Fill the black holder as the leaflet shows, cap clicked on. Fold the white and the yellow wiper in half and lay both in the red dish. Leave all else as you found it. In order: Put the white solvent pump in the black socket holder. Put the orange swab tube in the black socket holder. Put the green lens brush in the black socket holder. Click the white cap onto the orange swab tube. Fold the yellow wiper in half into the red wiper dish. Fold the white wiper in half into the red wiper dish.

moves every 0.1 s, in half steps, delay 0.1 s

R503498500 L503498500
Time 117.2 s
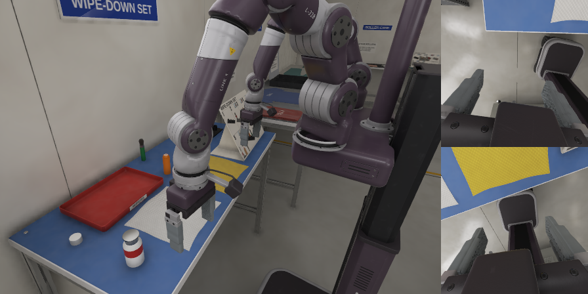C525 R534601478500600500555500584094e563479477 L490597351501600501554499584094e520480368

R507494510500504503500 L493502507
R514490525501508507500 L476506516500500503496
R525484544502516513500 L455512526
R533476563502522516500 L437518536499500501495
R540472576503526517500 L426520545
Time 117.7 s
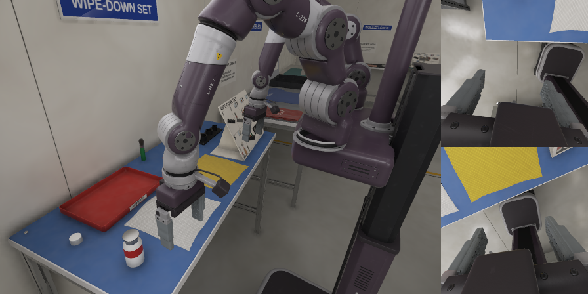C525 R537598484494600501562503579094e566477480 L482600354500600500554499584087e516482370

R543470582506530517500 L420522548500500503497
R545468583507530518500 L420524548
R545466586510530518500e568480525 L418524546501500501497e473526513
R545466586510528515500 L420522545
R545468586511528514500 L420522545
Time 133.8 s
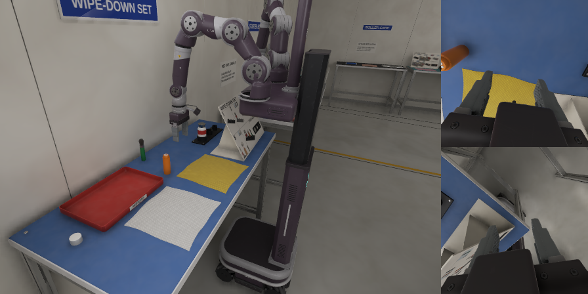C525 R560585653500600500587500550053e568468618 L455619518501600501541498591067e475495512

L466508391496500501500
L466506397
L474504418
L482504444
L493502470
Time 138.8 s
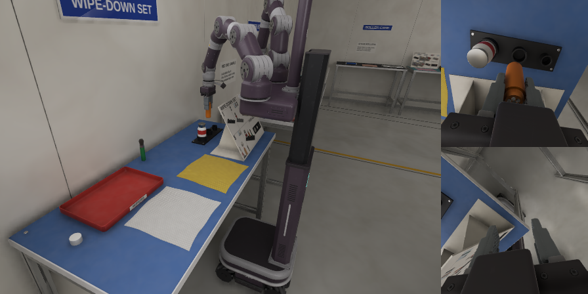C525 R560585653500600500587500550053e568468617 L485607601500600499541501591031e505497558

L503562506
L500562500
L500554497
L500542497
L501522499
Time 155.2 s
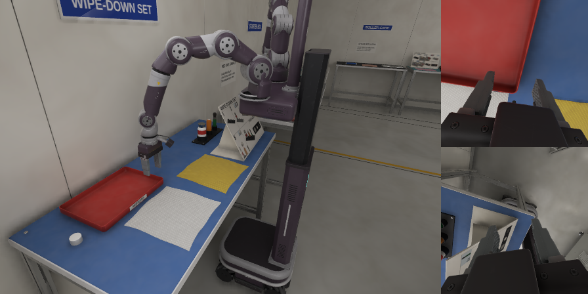C525 R571585646500600500599500510053e573466613 L433635473500600500541500591062e465516480

hold
B500502500
B500509500
L501500499 B500520500
R499496493 B500531500
L498504490501500499500 B500540499
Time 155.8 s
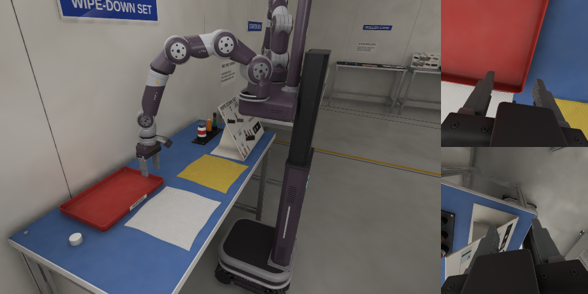C525 R569585642500600499599500510053e571466609 L431635468499600500541501591062e463516476

B501548499
L499500496 B501554499
B500559500
L501498501 B500563500
B501566499
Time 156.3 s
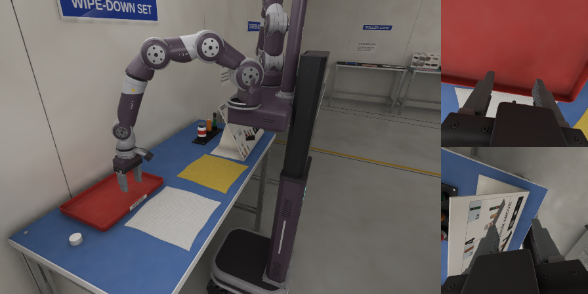C525 R557585615500600500599500510053e560466584 L419635441500600500541500591062e452516452

B501566499
B500566499
B500562499
B501557500
B501551500
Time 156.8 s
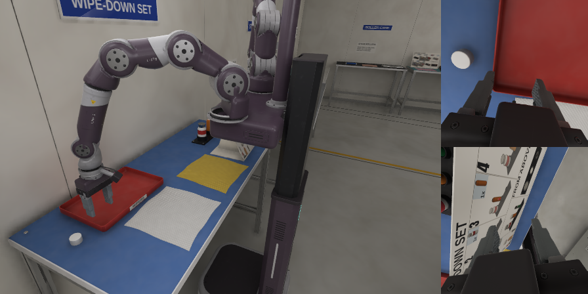C525 R543584582500600500600500510053e546466552 L404636409500600500542500591062e437516420

B500544499
B500535499
B500525500
B500515500
hold
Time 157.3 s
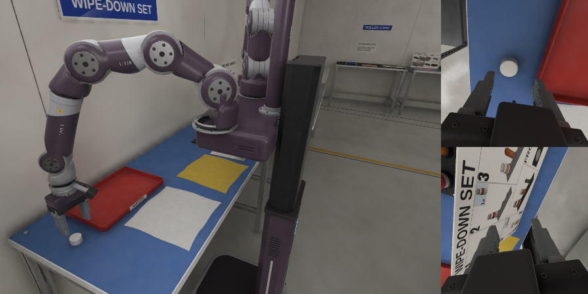C525 R535584564500600500600499510053e537466532 L395635391500600500542500591062e428516400

hold
hold
hold
hold
hold
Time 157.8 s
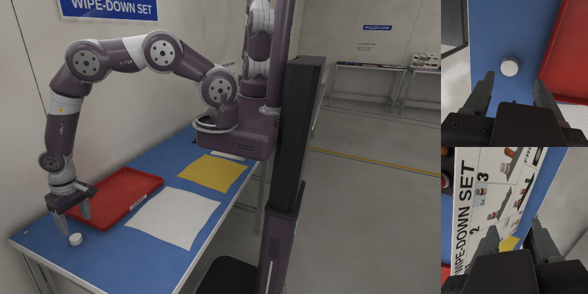C525 R535585565500600500600500510053e536466531 L395635392500600500542500591062e427516399

hold
hold
L499518499
L493540493
L493544493
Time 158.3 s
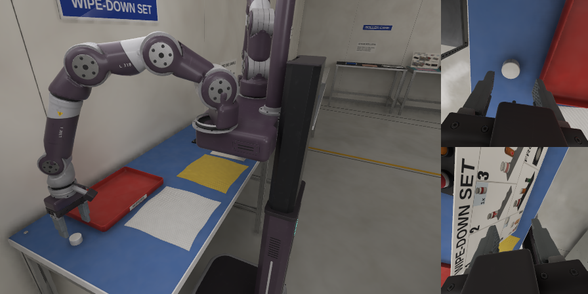C525 R535585564500600500600500510053e536466531 L395638391500600500542500591062e427518399

L494540494
L497534497
L501528501
L504516501
L503504500
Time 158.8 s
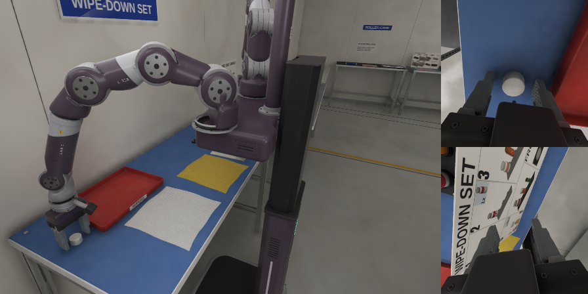C525 R535585564500600500600500510053e536466531 L394648390500600500542500591062e425528398

hold
hold
L503500500500500500460
L503502500500500500460
L500500500500500500460
L500498500500500500490
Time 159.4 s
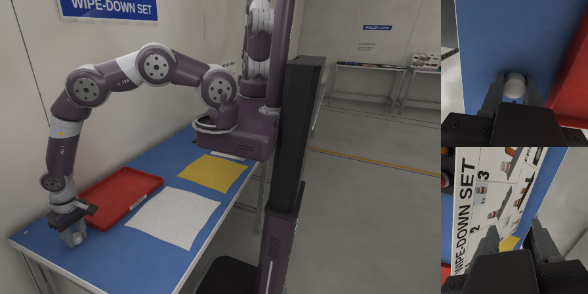C525 R535585564500600500600500510053e536466531 L394649390500600500542500591033e425530398

L503498500499500501490
L503498500499500501490
L500498500500500500500
hold
hold
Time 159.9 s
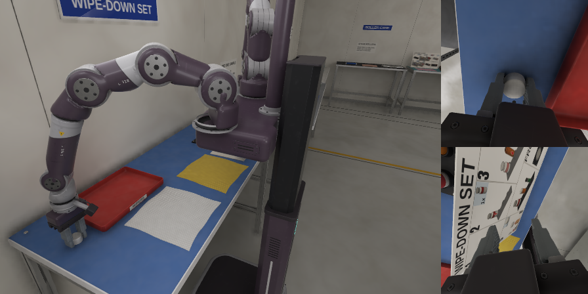C525 R535585564500600500600500510053e536466531 L393649390500600500542500591033e425530398

L503498500
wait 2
L503476500
L504452504
L514440528
L527438555
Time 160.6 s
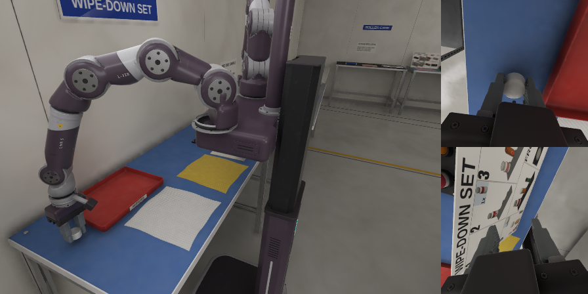C525 R535584564500600500600500510053e536466531 L394643391499600500542501591033e425525398

L538446576
L542454589
L543460596
L545462597
L546462596
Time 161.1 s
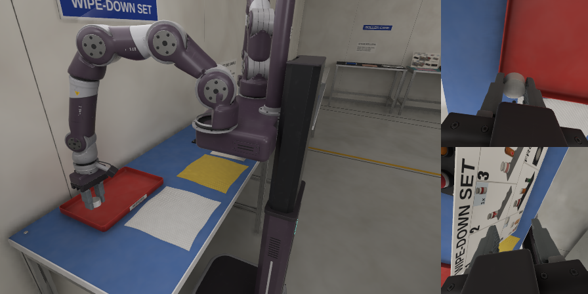C525 R535585564500600500600500510053e536466531 L403629414499600499542501591033e429508413

L545462594
L545462594504500499500
L545460594
L545462594
L546464596
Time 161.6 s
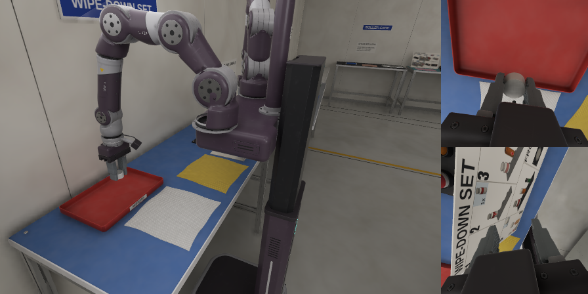C525 R535585564500600500600500510053e536466531 L414619439499600499542501591033e436497431

L546466596
L548472597
L546480598
L548486600
L546492598
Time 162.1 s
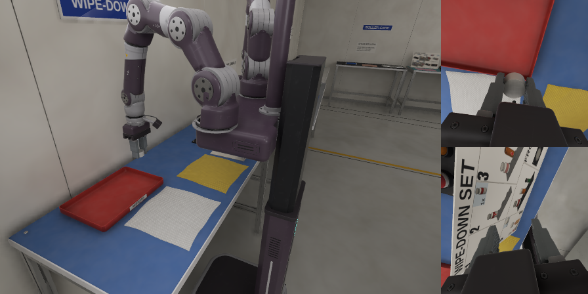C525 R535585564500600500600500510053e536466531 L426612466499600499542501591033e448490449

L548498600
L548500600
L548500600
L546500601
L546502598
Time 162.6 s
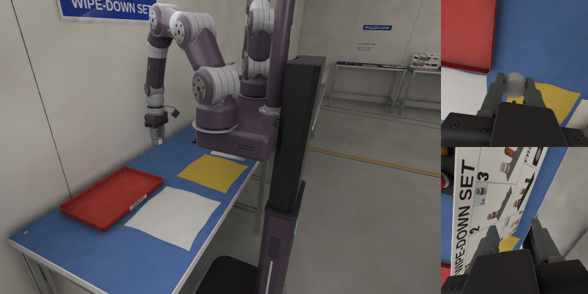C525 R535585565500600500600500510053e536466531 L437612494499600499542502591033e458493465

L548502600
L548502597
L546502596503498497500
L543500590
L535500573503500500500
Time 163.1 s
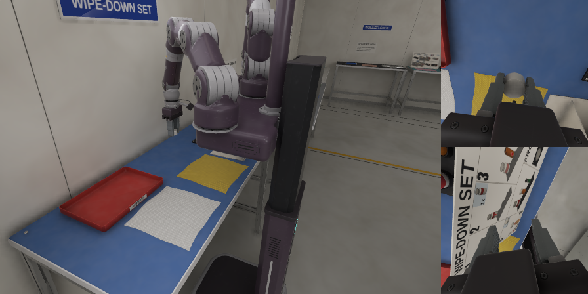C525 R535585565500600500600500510053e536466531 L449612521500600499541501591033e468501478

L525500549
L513500524
hold
hold
hold
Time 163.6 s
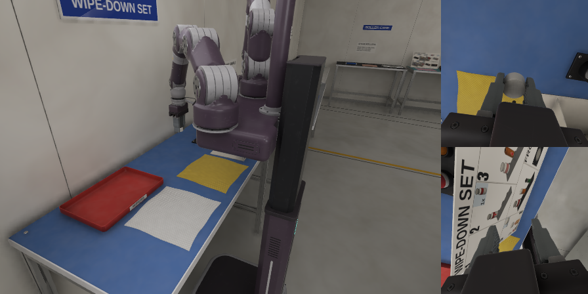C525 R535585565500600500600500510053e536466530 L453613530500600500541500591033e471507483

hold
hold
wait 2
L499498496
hold
hold
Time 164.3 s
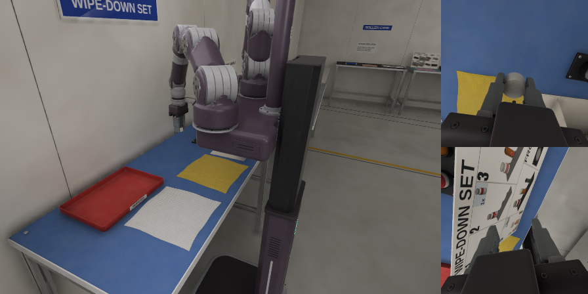C525 R535585565500600500600500510053e536466531 L453613530500600500541500591033e471507483

hold
B500498500
B500491500
B500481500
B500472500
L506498506 B500463500
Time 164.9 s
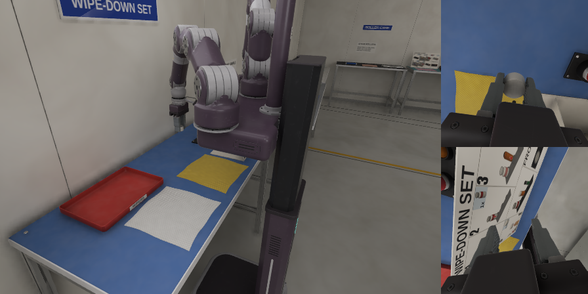C525 R536584567500600500600499510053e538466534 L454613533500600500541500591033e473507487

B500456501
B499450501
B499444500
B500441500
B500440501
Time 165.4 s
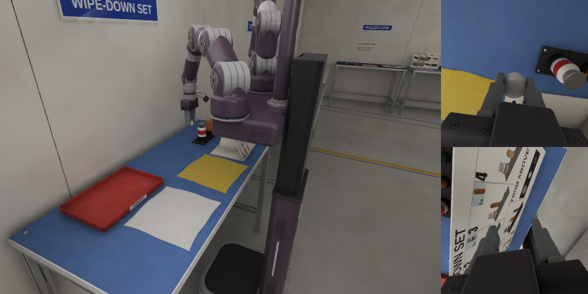C525 R547585591500600500600500510053e548466557 L465613556500600500541500591033e483507510

B500440501
B500442500
B499446500
B499450500
B500457501
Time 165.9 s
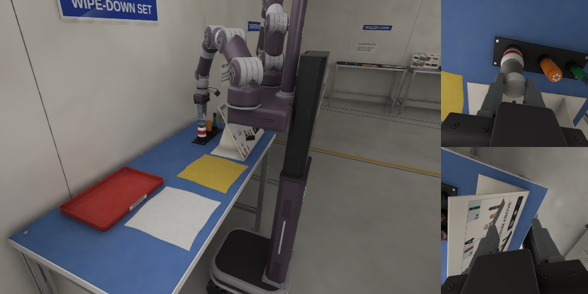C525 R560585620500600500599500510053e561466586 L478613586500600500541501591033e496506539

B500465501
B500473500
B500483500
B500493500
hold
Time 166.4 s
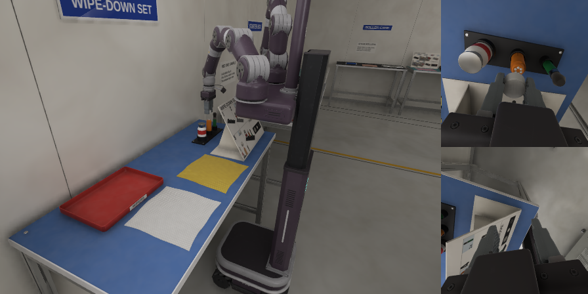C525 R567585637500600500599500510053e568465602 L485613601500600499541501591033e503506554

hold
hold
hold
hold
hold
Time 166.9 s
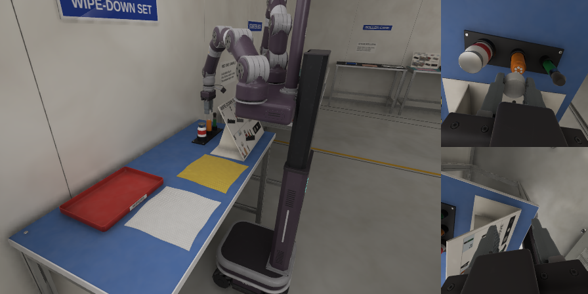C525 R567585636500600500599500510053e568466602 L485613601500600500541500591033e504507555

hold
L500498494
hold
L501500499
L501512501
